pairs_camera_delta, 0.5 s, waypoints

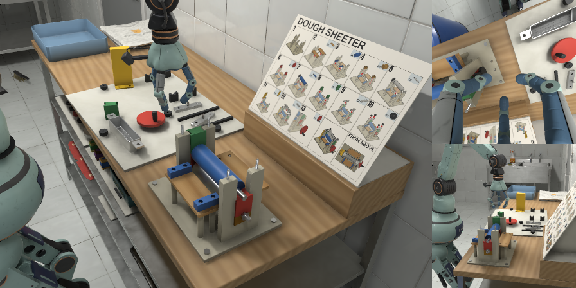R -113 -109 966, 0 84 54, 28 -52 81, 49, tips 0 -33 146, 28 16 146, -28 17 146. Base. Camera 660, 2 -83 -56

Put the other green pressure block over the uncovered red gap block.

position x=-64 y=-15 z=+71 rotation rx=+0.8 ry=+36.4 rz=+25.2 grip=+1 thumb thumb_x=+0 thumb_y=+0 thumb_z=+0 index index_x=+0 index_y=+0 index_z=+0 middle middle_x=+0 middle_y=+0 middle_z=+0
